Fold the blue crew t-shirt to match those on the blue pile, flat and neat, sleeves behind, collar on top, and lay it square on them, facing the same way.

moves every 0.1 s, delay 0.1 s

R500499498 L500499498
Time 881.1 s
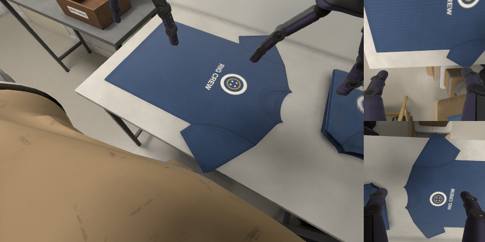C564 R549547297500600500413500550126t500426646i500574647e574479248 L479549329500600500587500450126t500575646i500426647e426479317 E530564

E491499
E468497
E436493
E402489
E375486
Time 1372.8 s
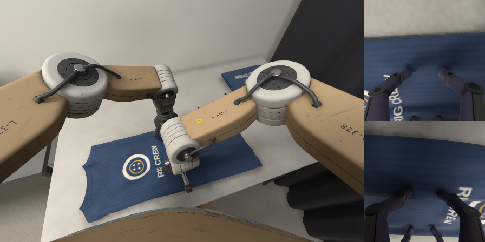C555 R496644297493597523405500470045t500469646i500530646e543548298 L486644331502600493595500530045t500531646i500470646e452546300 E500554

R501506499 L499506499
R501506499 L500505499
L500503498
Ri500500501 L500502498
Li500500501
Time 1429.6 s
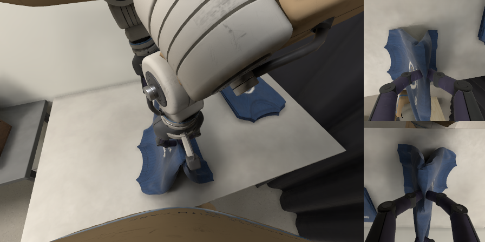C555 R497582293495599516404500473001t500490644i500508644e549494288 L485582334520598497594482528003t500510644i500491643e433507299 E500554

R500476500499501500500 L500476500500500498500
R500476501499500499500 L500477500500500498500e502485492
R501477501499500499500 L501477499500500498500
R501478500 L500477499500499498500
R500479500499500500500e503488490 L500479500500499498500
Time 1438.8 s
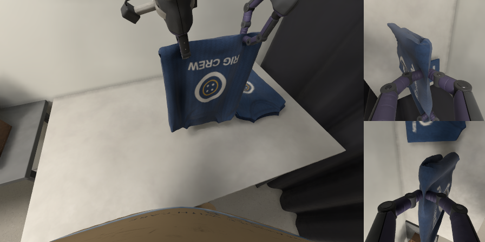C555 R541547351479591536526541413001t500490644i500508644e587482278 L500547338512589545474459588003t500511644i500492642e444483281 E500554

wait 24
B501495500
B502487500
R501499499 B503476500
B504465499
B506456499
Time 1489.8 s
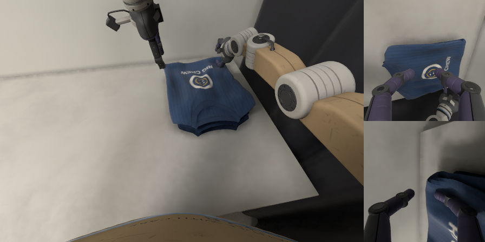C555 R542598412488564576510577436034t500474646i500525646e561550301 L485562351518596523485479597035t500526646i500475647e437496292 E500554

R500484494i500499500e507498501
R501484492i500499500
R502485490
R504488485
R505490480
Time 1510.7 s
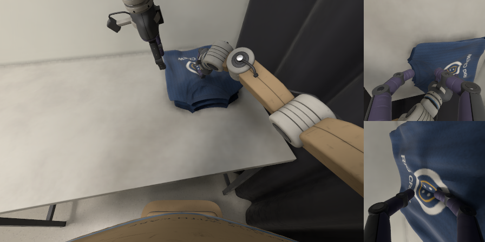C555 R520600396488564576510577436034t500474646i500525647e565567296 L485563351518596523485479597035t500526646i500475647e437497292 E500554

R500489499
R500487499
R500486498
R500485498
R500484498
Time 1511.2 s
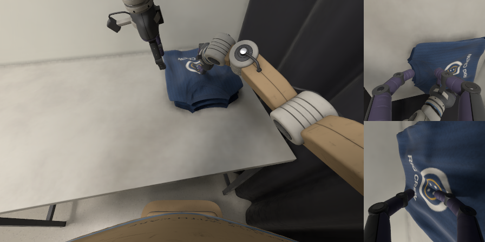C555 R520594396488564576510577437034t500474646i500525647e565565297 L485563351518596523485479597035t500526646i500475647e437497292 E500554

R500483498
R503478497499500499500
R505473495497500499500
R507471494496500499500e493487505
R507472495497500500500
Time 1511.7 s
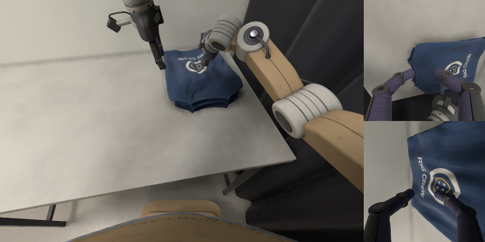C555 R521584395488566574510575435034t500474646i500525647e564561298 L485563351518596523485479597035t500526646i500475647e437497292 E500554

R506473495497499500500
R505475495497500499500
R504479495497500499500
R503482496498500500500
R503488497
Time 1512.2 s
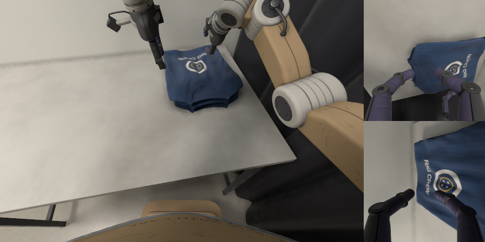C555 R524572393488570571511572431034t500474646i500525647e562555300 L485562351518596523485479597035t500526646i500475647e437497292 E500554

hold
hold
hold
R500495495t500495500i500505500 L496498494t500506500i500494500
R500491492502501500500t500483500i500517500 L492497490t500518500i500482500
R499489490503501501500t500472500i500528500 L489496487499501501500t500528500i500472500e489492496
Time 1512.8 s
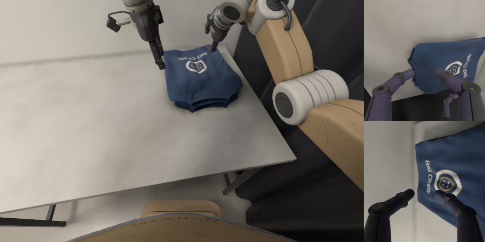C555 R525569393488570570511571431037t500473646i500526647e561553300 L485562350518596523485479597037t500527646i500474647e436496292 E500554

R500489490503500501500t500464499i500535499 L489496487t500534500i500465500
R501487489503500501500t500468499i500533499 L489496486499501501500t500529500i500467499
R501487489503501501500t500479499 L488496485499501501500t500517500
R501486489503501502500t500492500 L486495484499501501500t500508500
R500485487504501502500 L485495483499501501500t500505499
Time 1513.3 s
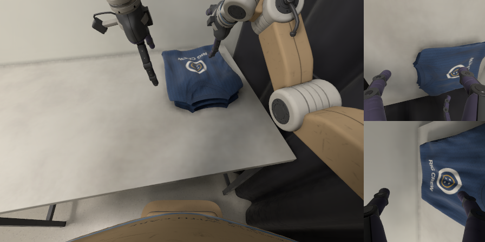C555 R525564389488566574509575434122t500429646i500568647e561558299 L479561345517596522486480597121t500569647i500431647e428493290 E500554

R500484487504501502500i500501500 L485495483499501501500t500502499e486493493
R501484487504501501500 L485495483498501501500e487490490
R501483487504500501500 L485495482498501502500
R501483487504501502500 L485495482
R501484487504501502500 L485495482499501501500
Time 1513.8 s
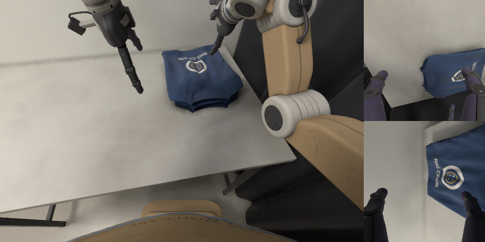C555 R525555382487560579506580441126t500425646i500574647e558562297 L471559336515597520488482598126t500574646i500426646e418488286 E500554

R501484486504501502500 L485495482499502501500
R501484486504501501500 L485495482498501501500
R501485488504501501500 L486495484498501501500e490494491
R501485489503501501500 L487495484499501502500e491491488
R501485488503500502500 L488495485499501502500e491493489
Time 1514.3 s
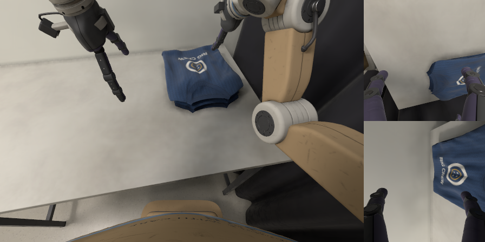C555 R526548376487553584502585447126t500425646i500574647e553565295 L463557327514597518491483598126t500574646i500426646e409486281 E500554

R501486489503500501500 L489496486e491497492
R501488490503501501500 L489496487499501501500
R502489491503501501500 L490496488499501501500
R501490492503501501500e502503498 L492497489
R501494495e505503500 L496497493
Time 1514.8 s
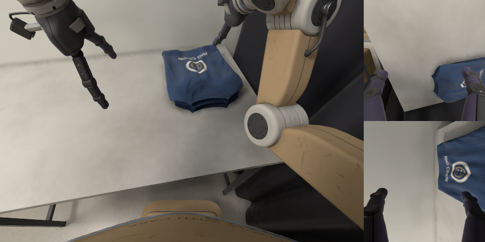C555 R526541372486548587499587451126t500425646i500574647e549565294 L456555321512598517493484598126t500574646i500426646e404484276 E500554

R502497497
hold
hold
hold
hold
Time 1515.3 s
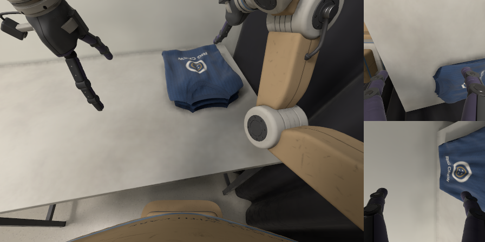C555 R526540371486547587499588453126t500425646i500574647e549566293 L455555319512598516493484598126t500574646i500426646e402483275 E500554

L502499498
hold
L502498499
hold
hold
hold
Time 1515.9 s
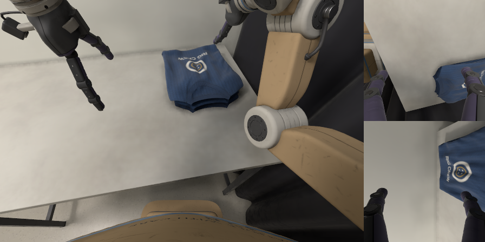C555 R526540371486547587499588453126t500425646i500574647e549566293 L456554319512598516493484599126t500574646i500426646e403483275 E500554

hold
hold
hold
hold
hold
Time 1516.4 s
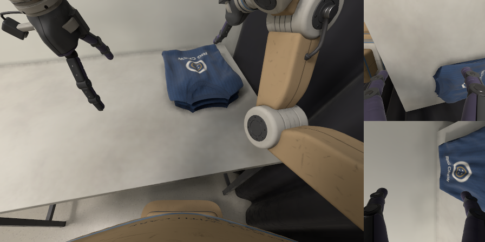C555 R526540371486547587499588453126t500425646i500574647e549566293 L456554319512598516493484598126t500574646i500426646e403483275 E500554

hold
hold
hold
hold
hold
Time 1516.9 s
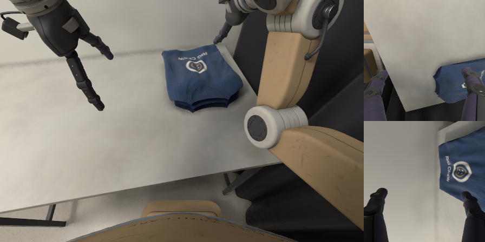C555 R526540371486547587499588453126t500425646i500574647e549566293 L456554319512598516493484598126t500574646i500426646e403483275 E500554

done
